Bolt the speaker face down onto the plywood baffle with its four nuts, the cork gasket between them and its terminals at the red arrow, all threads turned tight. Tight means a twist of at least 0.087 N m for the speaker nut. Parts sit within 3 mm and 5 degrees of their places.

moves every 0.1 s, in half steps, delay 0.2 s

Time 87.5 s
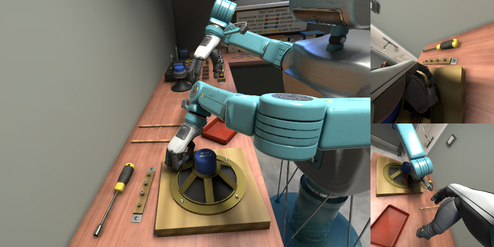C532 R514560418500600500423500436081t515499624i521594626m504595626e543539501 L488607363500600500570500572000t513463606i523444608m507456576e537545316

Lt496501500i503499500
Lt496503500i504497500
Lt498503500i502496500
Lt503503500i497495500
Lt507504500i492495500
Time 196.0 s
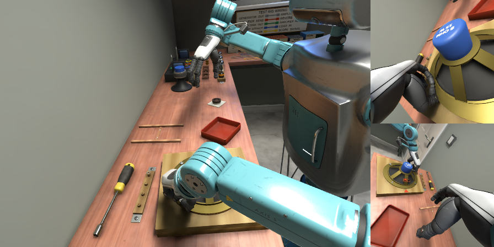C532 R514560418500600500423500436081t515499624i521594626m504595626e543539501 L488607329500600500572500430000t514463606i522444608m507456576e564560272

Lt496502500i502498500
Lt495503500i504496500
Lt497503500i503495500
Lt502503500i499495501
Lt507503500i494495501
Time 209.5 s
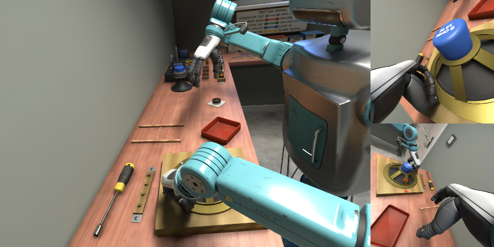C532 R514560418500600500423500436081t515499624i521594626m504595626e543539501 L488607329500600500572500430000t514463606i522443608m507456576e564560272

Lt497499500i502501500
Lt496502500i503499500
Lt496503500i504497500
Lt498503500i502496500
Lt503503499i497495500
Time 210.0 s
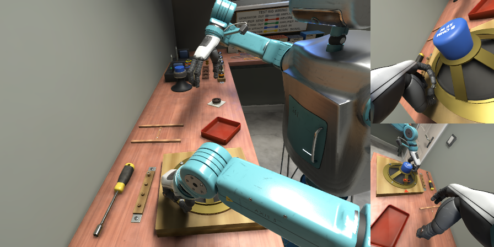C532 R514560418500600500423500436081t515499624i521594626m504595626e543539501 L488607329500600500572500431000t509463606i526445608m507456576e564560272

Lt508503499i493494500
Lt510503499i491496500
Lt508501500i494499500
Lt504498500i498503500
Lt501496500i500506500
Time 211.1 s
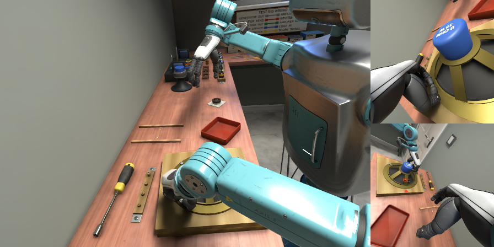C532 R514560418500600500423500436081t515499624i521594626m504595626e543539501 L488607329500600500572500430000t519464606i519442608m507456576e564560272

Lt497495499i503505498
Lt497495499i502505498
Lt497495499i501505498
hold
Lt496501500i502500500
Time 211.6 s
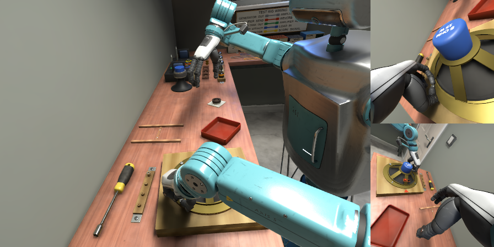C532 R514560418500600500423500436081t515499624i521594626m504595626e543539501 L488607329500600500572500430000t514463606i523444608m507456576e564560272

Lt496503500i504497500
hold
Lt501503499i500495500
Lt506503499i495495500
Lt510503500i491495501
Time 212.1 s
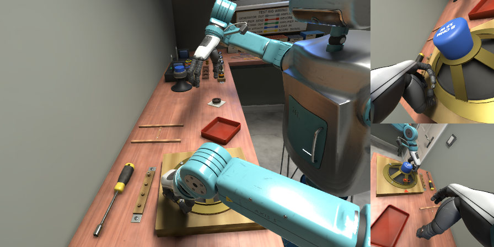C532 R514560417500600500423500436081t515499624i521594626m504595626e543539501 L488607329500600500572500431000t508464606i527443607m507456576e564560272

Lt509502500i492498500
Lt505500500i496501500
Lt502497499i499505499
Lt500495499i501507499
Lt499495500i501507499
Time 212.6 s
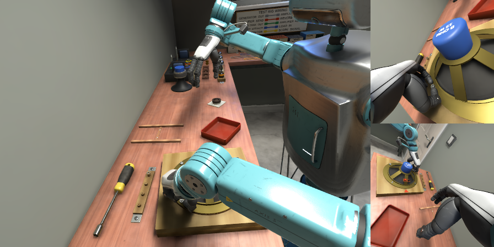C532 R514560418500600500423500436081t515499624i521594626m504595626e543539501 L488607329500600500572500430005t519467605i518438608m507456576e564560272

hold
Lt498497499
Lt497496499i502504498
Li503504498
Lt496496499i503505498
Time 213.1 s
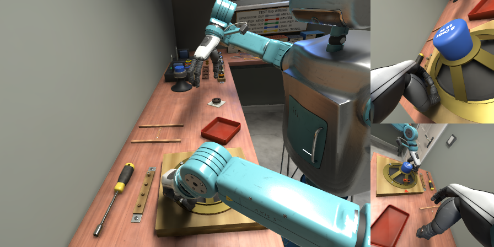C532 R514560418500600500423500436081t515499624i521594626m504595626e543539501 L488607329500600500572500430000t518464606i519442608m507456576e564560272

Lt497495499i503505498
Lt497495499i502505498
Li501505498
Lt497500500i502501500
Lt496502500i503498500
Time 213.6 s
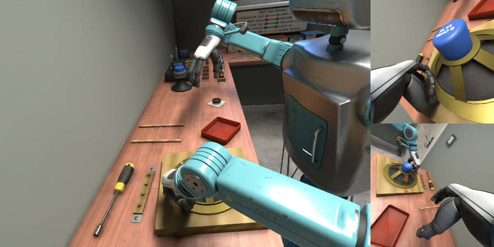C532 R514560418500600500423500436081t515499624i521594626m504595626e543539501 L488607329500600500572500430000t513463606i524444608m507456576e564560272

Lt496503500i504496500
Lt499503500i501495500
Lt505503499i497494500
Lt509503500i492495501
Lt509503500i491497501
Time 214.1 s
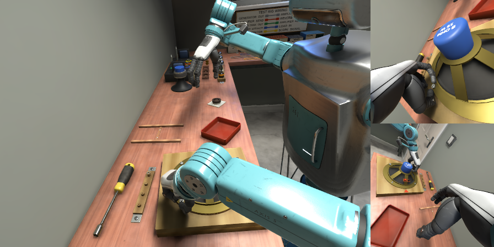C532 R514560417500600500423500436081t515499624i521594626m504595626e543539501 L488607329500600500572500431000t508464606i528443607m507456576e564560272

Lt506501500i494500500
Lt503498499i498504499
Lt501495499i501507499
Lt500494499i501507499
Lt499496500
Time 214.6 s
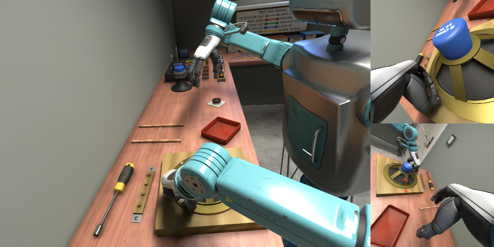C532 R514560418500600500423500436081t515499624i521594626m504595626e543539501 L488607329500600500572500430004t519467605i518439608m507456576e564560272

Lt498497499i501504498
Lt498497499i502504498
Lt497496499
Lt497496499i503505498
Lt496495499i503505498
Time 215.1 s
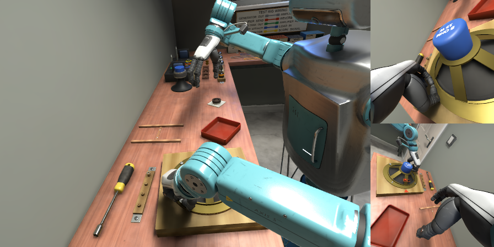C532 R514560418500600500423500436081t515499624i521594626m504595626e543539501 L488607329500600500572500430000t517464606i520442608m507456576e564560272

Li503506498
Lt498495499
hold
Lt496501500i502499500
Lt495503500i503496500
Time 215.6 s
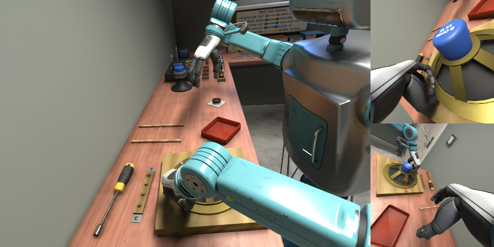C532 R514560418500600500423500436081t515499624i521594626m504595626e543539501 L488607329500600500572500430000t512462606i525445608m507456576e564560272

Lt497503500
Lt502503500i499495500
Lt507503499i494495500
Lt510503499i491495500
Lt508502500i493498500
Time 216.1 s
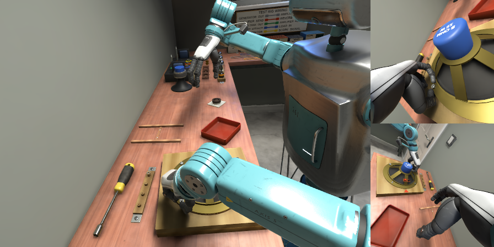C532 R514560418500600500423500436081t515499624i521594626m504595626e543539501 L488607329500600500572500431002t510465606i526441607m507456576e564560272

Lt505499500i497502500
Lt501497500i499506500
Lt500494499i501508499
Lt499495499
Lt499497499
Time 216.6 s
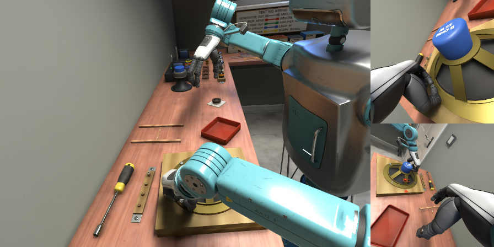C532 R514560418500600500423500436081t515499624i521594626m504595626e543539501 L488607329500600500572500430002t519465605i518441608m507456576e564560272

Lt498497499i501504498
Lt497496499i502504498
Lt496496499i503505498
Lt496495499i503505498
Lt497495499i503505498
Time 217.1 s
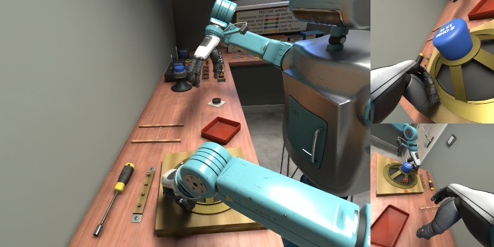C532 R514560418500600500423500436081t515499624i521594626m504595626e543539501 L488607329500600500572500430000t517464606i520442608m507456576e564560272

Lt498495499i502505498
hold
Lt497500500i502500500
Lt495503500i503497500
hold
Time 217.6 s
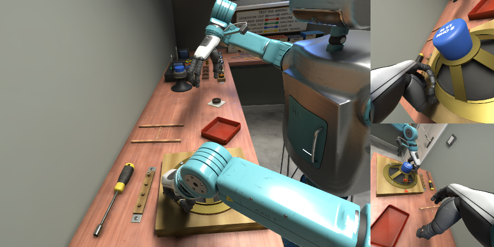C532 R514560418500600500423500436081t515499624i521594626m504595626e543539501 L488607329500600500572500430000t512462606i525445608m507456576e564560272

Lt500503500i501495500
Lt506503499i496495500
Lt509503500i492495501
Lt509503500i491497501
Lt506500500i495501500
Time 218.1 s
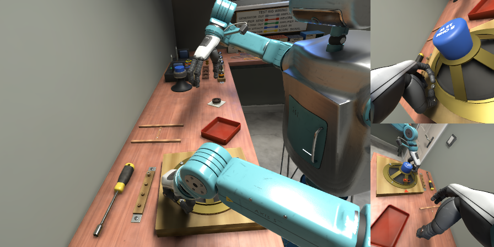C532 R514560418500600500423500436081t515499624i521594626m504595626e543539501 L488607329500600500572500430003t512466605i525440608m507456576e564560272

Lt503497499i499504499
Lt501495499i501507498
Lt499495499i501507498
hold
Lt498497499
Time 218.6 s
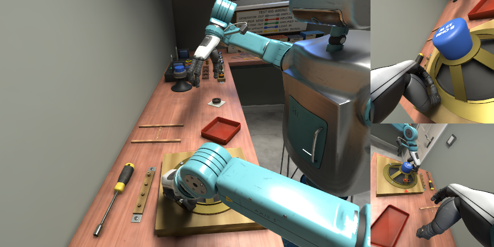C532 R514560418500600500423500436081t515499624i521594626m504595626e543539501 L488607329500600500572500430001t519465605i519442607m507456576e564560272

Lt497496499i502504499
Lt497496499
Lt496496498i503505498
Lt497495499i503505498
Lt497495499i503506498
Lt498495499
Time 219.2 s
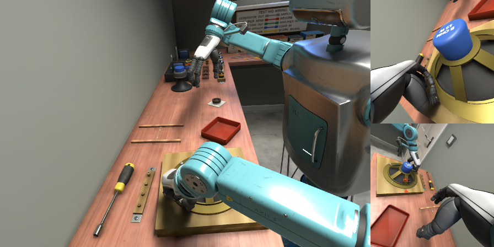C532 R514560418500600500423500436081t515499624i521594626m504595626e543539501 L488607329500600500572500430000t515464606i521443608m507456576e564560272

Lt497499500i502501500
Lt496502500i502498500
Lt495503500i503496500
Lt498503500i502496500
Lt503503499i498495500
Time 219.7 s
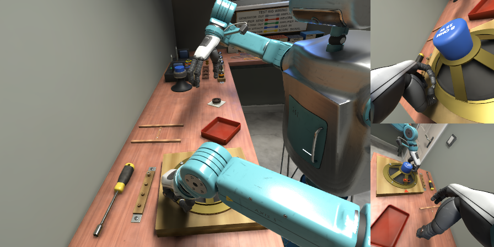C532 R514560418500600500423500436081t515499624i521594626m504595626e543539501 L488607329500600500572500431000t510462606i526445608m507456576e564560272

Lt509503500i494495501
Lt510503500i491496501
Lt508501500i494499500
Lt504499499i497503499
Lt501496499i500506498
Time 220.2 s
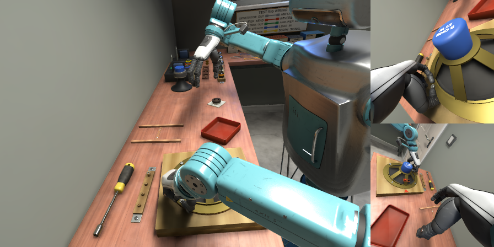C532 R514560418500600500423500436081t515499624i521594626m504595626e543539501 L488607329500600500572500430005t516467606i521438608m507456576e564560272

Lt500494499i501507499
Lt499495500
Lt498497500
Lt497497499i501504498
Lt497496498i502504498
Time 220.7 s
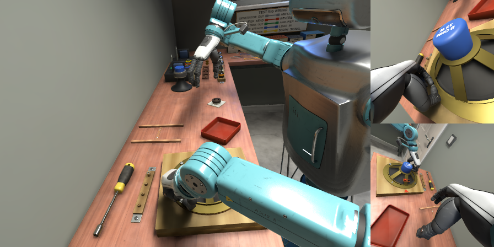C532 R514560418500600500423500436081t515499624i521594626m504595626e543539501 L488607329500600500572500430000t519464606i519442608m507456576e564560272

Lt497496498i503505498
Lt496495499i503505498
hold
Lt497495499i501505498
Li501505498
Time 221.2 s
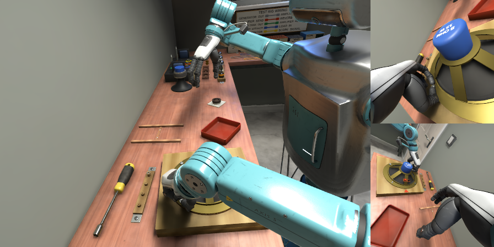C532 R514560418500600500423500436081t515499624i521594626m504595626e543539501 L488607329500600500572500430000t514463606i522443608m507456576e564560272

Lt497501500i503500500
Lt496503500i504497500
Li503496500
Lt501503500i500495500
Lt506503500i495495501
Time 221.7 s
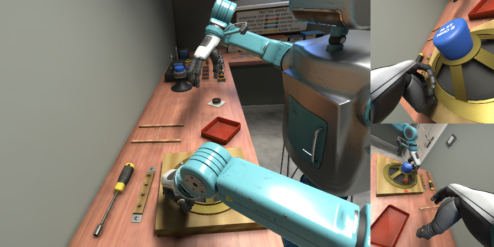C532 R514560418500600500423500436081t515499624i521594626m504595626e543539501 L488607329500600500572500431000t510463606i526445607m507456576e564560272

Lt510503500i492495501
Lt509502500i492498500
Lt505500500i495501500
Lt502497499i499505499
Lt500495499i501507499
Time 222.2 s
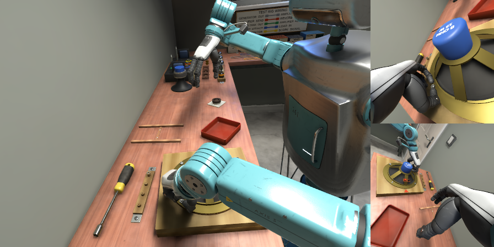C532 R514560418500600500423500436081t515499624i521594626m504595626e543539501 L488607329500600500572500430005t517467606i520438608m507456576e564560272

Lt499495499i501506499
hold
Lt498497499i501504498
Lt497496499i502504498
Lt497496499i503505498
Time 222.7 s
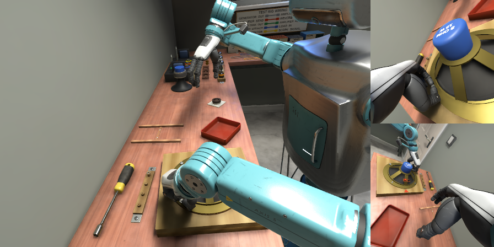C532 R514560418500600500423500436081t515499624i521594626m504595626e543539501 L488607329500600500572500430000t518464606i519442608m507456576e564560272

Lt496496498i503505498
Lt497495498i503505498
Lt498495499i502505498
Lt498495499i501505498
Lt497500500i502501500
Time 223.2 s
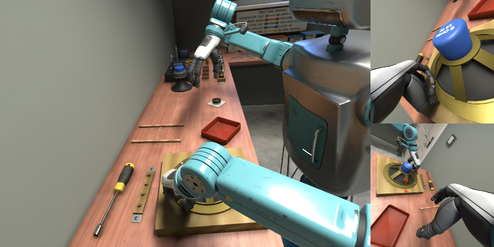C532 R514560418500600500423500436081t515499624i521594626m504595626e543539501 L488607329500600500572500430000t513463605i524444608m507456576e564560272

Lt496502500i503498500
Lt496503500i503496500
Lt499503500i501495500
Lt504503500i497494501
Lt509503500i493495501
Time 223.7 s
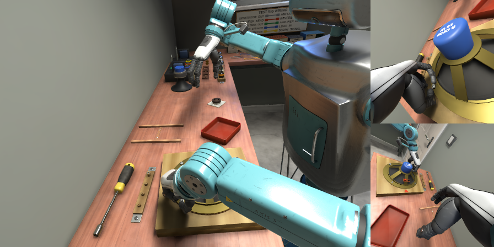C532 R514560417500600500423500436081t515499624i521594626m504595626e543539501 L488607329500600500572500431000t508464606i527443607m507456576e564560272

Lt510503500i491497501
Lt507501500i494500500
Lt503498499i498504499
Lt500495499i500507498
Lt500494499i501507498
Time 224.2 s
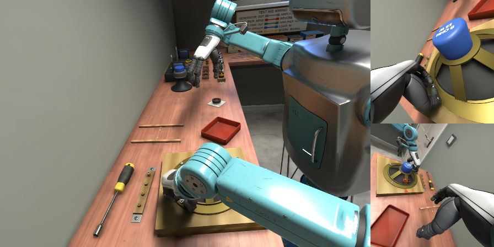C532 R514560418500600500423500436081t515499624i521594626m504595626e543539501 L488607329500600500572500430005t519467606i518438608m507456576e564560272

Lt499496500
Lt498497499
Li502504499
Lt497497498i503505498
Lt496496499i503505498
Lt496495499i502505498
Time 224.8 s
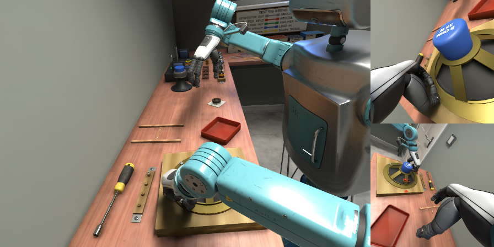C532 R514560418500600500423500436081t515499624i521594626m504595626e543539501 L488607329500600500572500430000t518464606i519442608m507456576e564560272

Lt497495499i502505498
Lt498495499i501505498
hold
Lt497501500i503499500
Lt496503500i504497500
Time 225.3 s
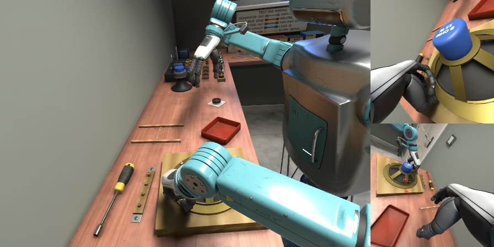C532 R514560418500600500423500436081t515499624i521594626m504595626e543539501 L488607329500600500572500430000t512462606i524445608m507456576e564560272

Li503496500
Lt502504500i499495501
Lt507503500i494495501
Lt510503500i491496501
Lt508501500i493498500
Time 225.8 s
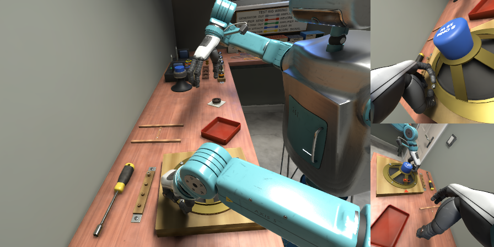C532 R514560418500600500423500436081t515499624i521594626m504595626e543539501 L488607329500600500572500431001t509465606i527442607m507456576e564560272

L500500500t504499499i496502499
Lt501496499i499506499
Lt500495499i501507499
Li501506499
Lt499497499
